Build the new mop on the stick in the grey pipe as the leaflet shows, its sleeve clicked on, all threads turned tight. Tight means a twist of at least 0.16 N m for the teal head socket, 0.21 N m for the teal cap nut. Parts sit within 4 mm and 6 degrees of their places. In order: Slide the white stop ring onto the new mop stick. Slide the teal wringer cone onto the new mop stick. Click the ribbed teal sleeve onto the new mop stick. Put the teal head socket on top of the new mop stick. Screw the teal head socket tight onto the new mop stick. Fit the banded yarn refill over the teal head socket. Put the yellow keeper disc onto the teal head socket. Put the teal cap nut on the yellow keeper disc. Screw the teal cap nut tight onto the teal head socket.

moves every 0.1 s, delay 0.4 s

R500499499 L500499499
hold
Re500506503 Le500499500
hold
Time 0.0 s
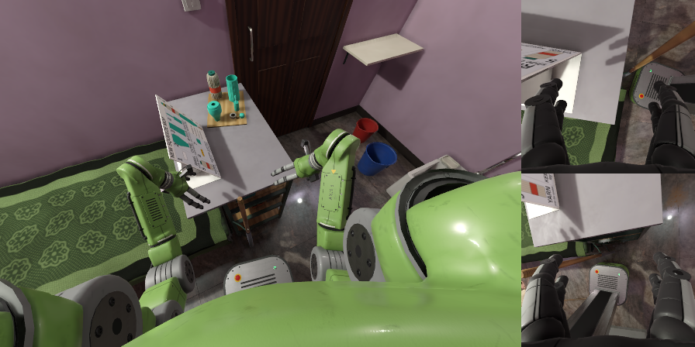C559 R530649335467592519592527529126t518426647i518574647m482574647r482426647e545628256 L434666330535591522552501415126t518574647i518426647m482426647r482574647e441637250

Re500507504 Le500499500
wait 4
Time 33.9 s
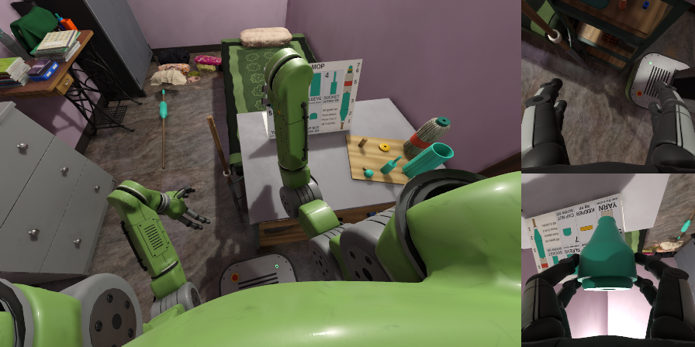C559 R515596380506571570400501507072t518455647i518543646m482541646r482457646e526617299 L437666309535591522553501415126t518574647i518426647m482426647r482574647e449639233

R436486496500490501500
R438487496500491501500
R442487496501491500500
R453489496501493500500
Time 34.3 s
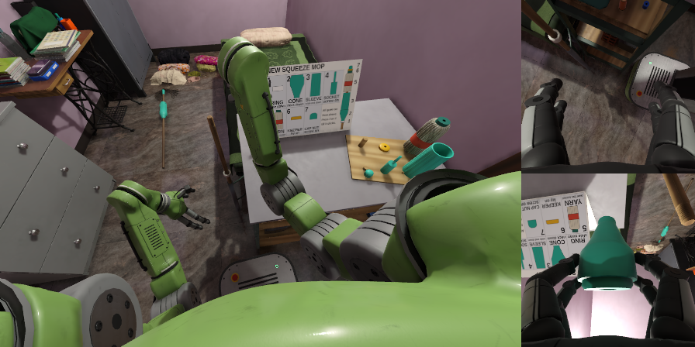C559 R488591378497571571400501494072t518455647i518543646m482541646r482457646e513611301 L437666309535591522553501415126t518574647i518426647m482426647r482574647e449639233

R468492497501495501500
R484496499500497501500
hold
hold
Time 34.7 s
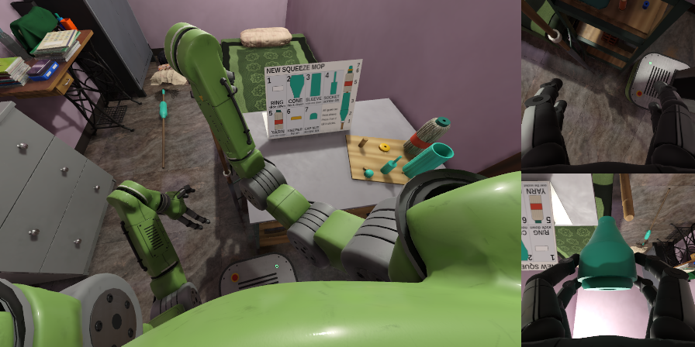C559 R462586377488571569402501482072t518455647i518543646m482541646r482457646e500603301 L437666309535591522553501415126t518574647i518426647m482426647r482574647e449639233

hold
hold
hold
R503499499
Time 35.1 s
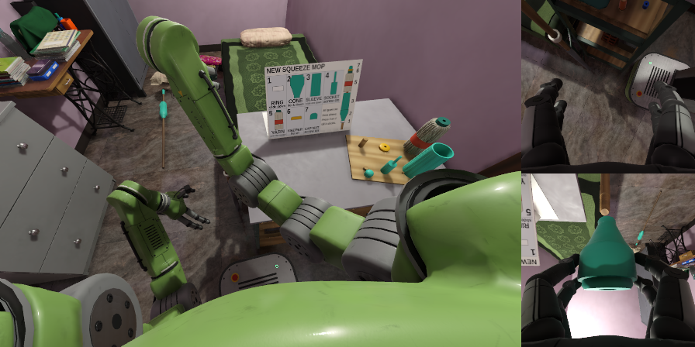C559 R452584377485571569403501478072t518455647i518543646m482541646r482457646e496600302 L437666309535591522553500415126t518574647i518426647m482426647r482574647e449639233

hold
hold
R502500499
hold
hold
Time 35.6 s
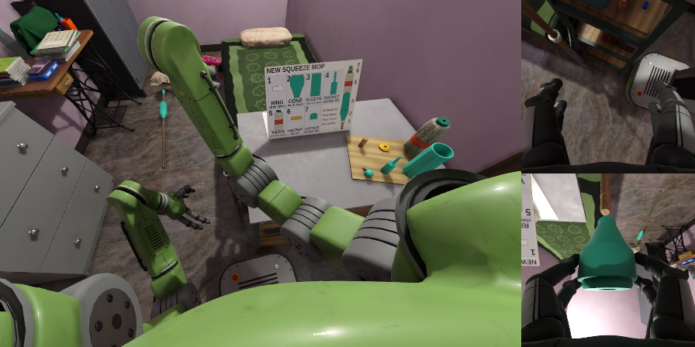C559 R453584377485571569403501477072t518455647i518543646m482541646r482457646e496600302 L437666309535591522552500415126t518574647i518426647m482426647r482574647e449639233

R502508501499500500500
R502517502498500500500
R502521502
R502519500
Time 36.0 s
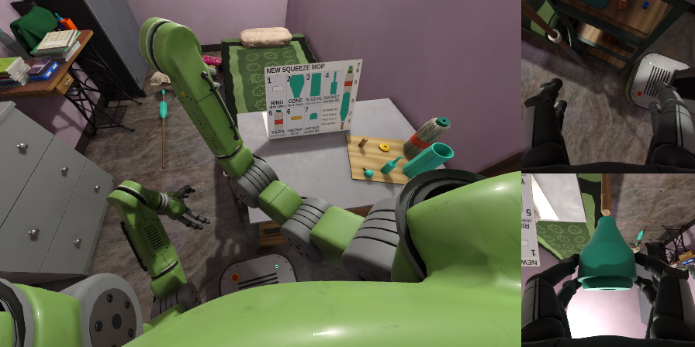C559 R453584377485571569403501477072t518455647i518543646m482541646r482457646e496601302 L437666309535591522552500415126t518574647i518426647m482426647r482574647e449639233

R502522499
R501529499
R501540499
R502550499
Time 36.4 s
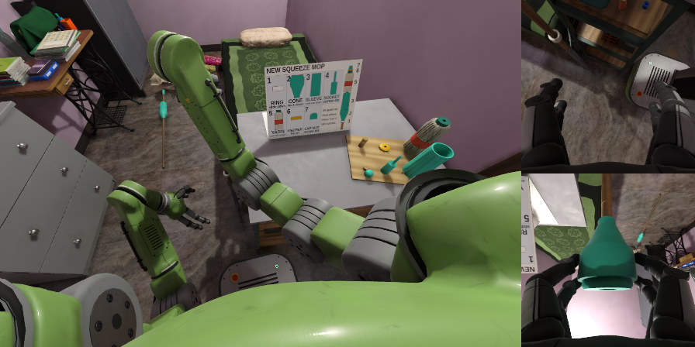C559 R453591378485572568403501477072t518455647i518543646m482541646r482457646e498604301 L437666309535591522552500415126t518574647i518426647m482426647r482574647e449639233

R502555499
R502556499
R501556499
R501556499
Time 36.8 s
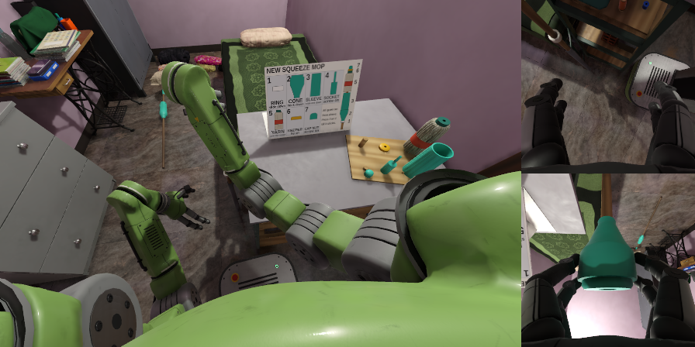C559 R453604378485572567403501477072t518455647i518543646m482541646r482457646e501612299 L437666309535591522552500415126t518574647i518426647m482426647r482574647e449639233

R501556499
R501556499
R502556499
R502556499
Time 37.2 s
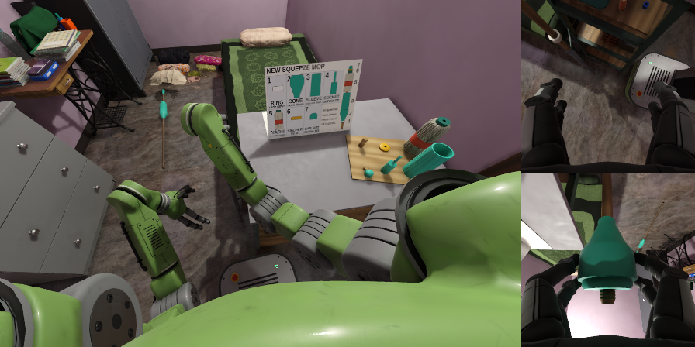C559 R453628378485572567403501478072t518455647i518543646m482541646r482457646e507625292 L437666309535591522552500415126t518574647i518426647m482426647r482574647e449639233

R502556499
R501556498
R501556498
R501554498
